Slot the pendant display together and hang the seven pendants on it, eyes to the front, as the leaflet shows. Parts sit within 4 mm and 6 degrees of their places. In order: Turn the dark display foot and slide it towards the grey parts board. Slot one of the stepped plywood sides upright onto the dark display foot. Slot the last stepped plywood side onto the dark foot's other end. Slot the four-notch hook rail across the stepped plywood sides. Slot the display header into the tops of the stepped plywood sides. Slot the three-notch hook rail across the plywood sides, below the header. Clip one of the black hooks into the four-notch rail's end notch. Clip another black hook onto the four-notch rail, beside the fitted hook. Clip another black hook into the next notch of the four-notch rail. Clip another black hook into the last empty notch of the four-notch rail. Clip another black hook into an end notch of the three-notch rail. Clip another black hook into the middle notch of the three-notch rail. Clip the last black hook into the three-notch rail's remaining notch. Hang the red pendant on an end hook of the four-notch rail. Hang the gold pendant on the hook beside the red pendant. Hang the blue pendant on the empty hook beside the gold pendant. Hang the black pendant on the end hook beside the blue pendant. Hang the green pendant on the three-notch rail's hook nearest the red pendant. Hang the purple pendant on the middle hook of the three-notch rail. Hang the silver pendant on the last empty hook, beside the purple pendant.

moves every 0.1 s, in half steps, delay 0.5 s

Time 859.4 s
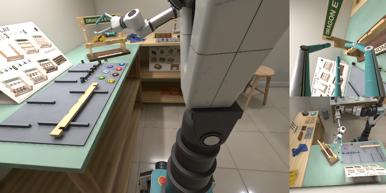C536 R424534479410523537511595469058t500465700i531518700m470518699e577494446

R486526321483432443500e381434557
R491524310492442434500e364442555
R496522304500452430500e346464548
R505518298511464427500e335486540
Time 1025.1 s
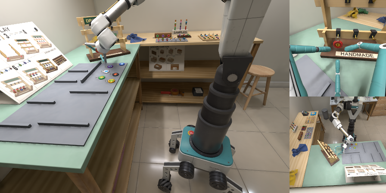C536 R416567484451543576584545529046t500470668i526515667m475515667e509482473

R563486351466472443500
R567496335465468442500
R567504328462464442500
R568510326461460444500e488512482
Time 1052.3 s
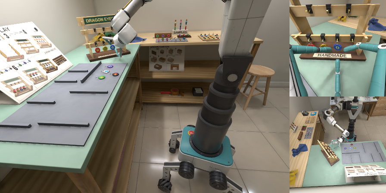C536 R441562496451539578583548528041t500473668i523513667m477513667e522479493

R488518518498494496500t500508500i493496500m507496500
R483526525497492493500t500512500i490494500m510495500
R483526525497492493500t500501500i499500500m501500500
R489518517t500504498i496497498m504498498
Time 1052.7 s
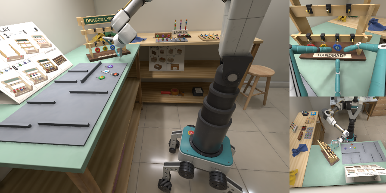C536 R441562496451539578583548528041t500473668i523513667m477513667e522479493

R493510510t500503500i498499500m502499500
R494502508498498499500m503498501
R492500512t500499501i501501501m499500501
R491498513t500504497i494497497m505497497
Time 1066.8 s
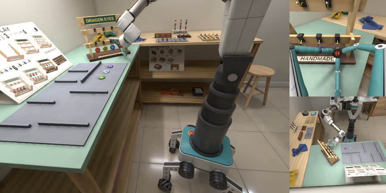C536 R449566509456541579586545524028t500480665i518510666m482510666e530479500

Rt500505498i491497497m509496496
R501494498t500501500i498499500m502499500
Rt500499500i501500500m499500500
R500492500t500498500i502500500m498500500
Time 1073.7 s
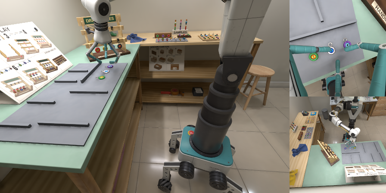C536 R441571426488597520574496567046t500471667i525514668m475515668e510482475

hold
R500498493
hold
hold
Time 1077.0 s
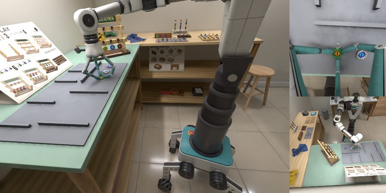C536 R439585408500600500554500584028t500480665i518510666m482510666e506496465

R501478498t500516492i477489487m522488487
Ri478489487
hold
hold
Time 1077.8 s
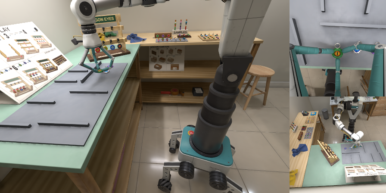C536 R439575408500600500554500584028t500480665i518510666m482511666e506491466

R483466571520526521500t500510495m516492491e515454532
R478452596526534530500t500509496i484493492
R472446619531542536500
R467436637534548543500i485494492m515493492
R466434649536552546500
R465430655538554550500t500508497
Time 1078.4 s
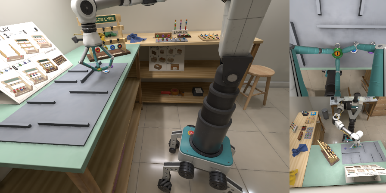C536 R437573413496600504559499581028t500480665i518510666m482510666e507487469

R465430658539554553500
R464430659538552555500
R465432658537550556500i486494493
R466436653535548555500
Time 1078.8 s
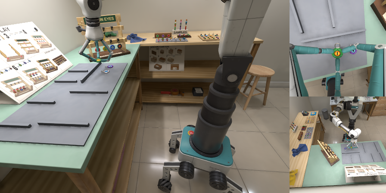C536 R431565433480595522576500566028t500480665i518510666m482510666e511477477

R470442644532542553500
R473450625528536548500
R480458605523528540500
R486468578519522530500
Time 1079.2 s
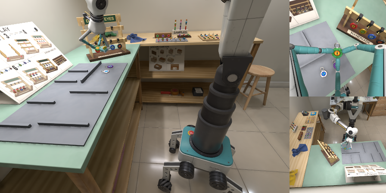C536 R425554460465580548589513543028t500479666i517511666m482511666e515469481

R490476554513516521500
R494484530
hold
hold
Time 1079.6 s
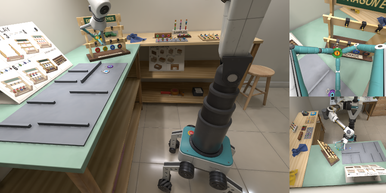C536 R419544483459560568591533526028t500480666i517511666m482511666e517467482

R500498500502500501500
R501498498
hold
hold
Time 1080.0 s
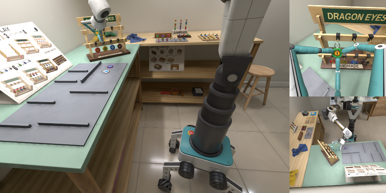C536 R417540493458551575589542521028t500480666i517511666m482511666e517467482

hold
hold
R494508508502500504500
R489518519505498506500e497512501
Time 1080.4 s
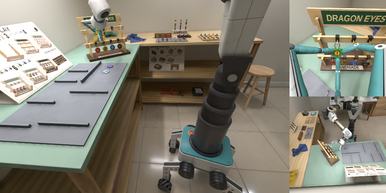C536 R417540493458550576588542521028t500480666i517511666m482511666e517467482

R486528527507498507500
R485528529509498508500
R487524523507498507500
R490520518508498506500
R493512510
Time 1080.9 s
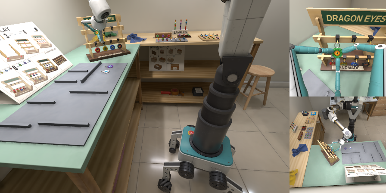C536 R416541494457549576588543521028t500480666i517511666m482511666e517468482

R498506503
hold
hold
R501496498t500506497i490495495m511494494
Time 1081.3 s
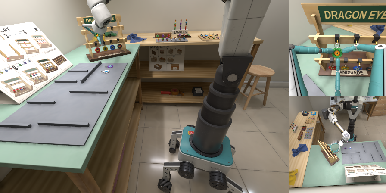C536 R414545499455544577586545524028t500480666i517511666m482511666e516471482

Rt500502499i496498498m504498498
R501494498t500499500i501500500m499500500
R500492500i501501500m499501500
Rt500498500i502501500m498501500
Rt500496500i504502500m497502500
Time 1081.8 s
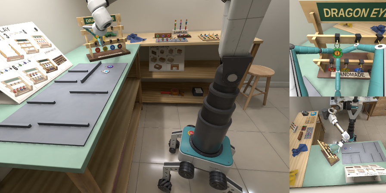C536 R413546500454543578585546525028t500479666i517511666m482511666e515472482

Rt500496501i504502501m496502501
R503496495t500497501
R511488481i502501501
R520480467
R524476458
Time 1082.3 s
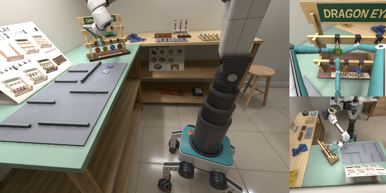C536 R413546500454543578585546525032t500478666i519511666m481511666e516471482

R525476459
R517484471t500499501
R510488482
hold
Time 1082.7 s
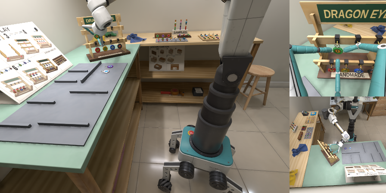C536 R414545499454543578585546525040t500474667i523513667m477513667e516470482

hold
hold
hold
hold
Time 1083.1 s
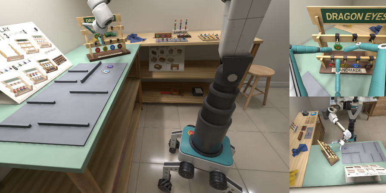C536 R417542494454543578585546525040t500473668i523513667m477513667e516468481

hold
R495510507500498500500t500505500i497498501m503498501
R490522518502494501500t500510500i492495501m508495501
R485530526502492501500t500512500i490494500m510494500
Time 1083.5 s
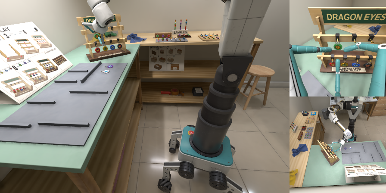C536 R417542493454543578585546525040t500473668i523513667m477513667e516468481

R485530526502490501500t500502499i497498499m503498499
R489520519t500506496i493496496m507496496
Rt500501500i499499500m501500500
R494502508t500506498i494497498m506497498
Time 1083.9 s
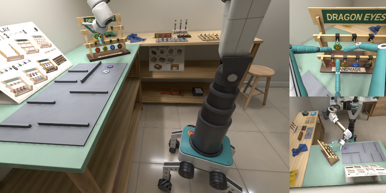C536 R417542494454543578585546525036t500476668i521512668m479512668e516469482

R492498512t500508496i491495495m509495495
R490498515t500500501i499500500m501499500
R491498513i504502504m495503504
R492496512
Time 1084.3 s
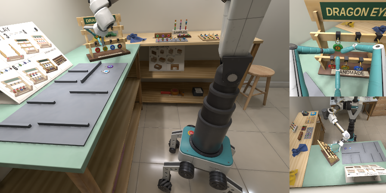C536 R414547498451542576584546529015t500486665i512507665m488507666e517471483

R494496508
R499496502
R503498495
R508496484
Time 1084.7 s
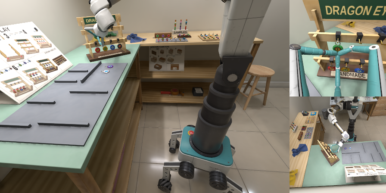C536 R413548500450542576584546530006t500489665i508505664m493504665e517472484

R513496477t500497501i503502500m498501500
R516496472t500491501i508505500m493504500
R517496471t500486500i512507500m489506500
R519498472t500488500i511506500m489506500
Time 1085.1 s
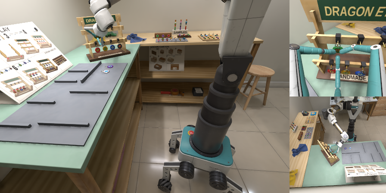C536 R412547501450542576584546530014t500487667i511506668m488507668e517472484

R518498474
R514498480
hold
R505496493
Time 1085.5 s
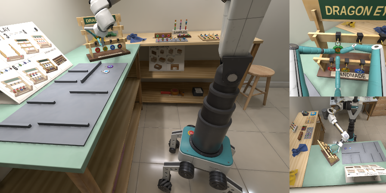C536 R414547498450542576584546530026t500480668i517510668m483510668e517471484

hold
hold
hold
R505498489497498493500
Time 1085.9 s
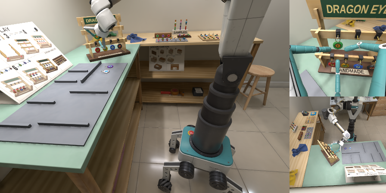C536 R416548495450542576584546530046t500471668i526515668m474515668e517471483

R510502482495494487500
R516504470492490476500
R521510459489484466500
R527514443484478455500
R530520431478470447500e514486515
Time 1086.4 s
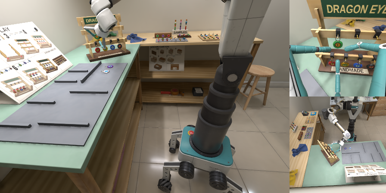C536 R416547495450542576584546530046t500471668i526515668m474515668e517471483

R533524423476464440500
R535528420473458436500
R536532418472452438500
R536536418470448438500
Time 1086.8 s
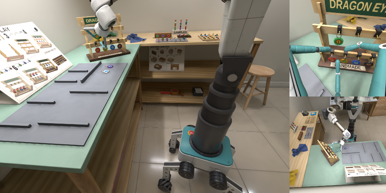C536 R419549490452552571587536533046t500471668i526515668m474515668e518469485

R538536419469444443500
R540538421469440445500
R541538422468438447500
R540538423468436451500
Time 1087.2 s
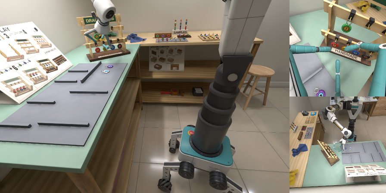C536 R424555478461574555588512547046t500471668i526515668m474515668e520468487

R541538429470438455500
R538536434471440461500
R534532443475448469500
R528526451478456475500
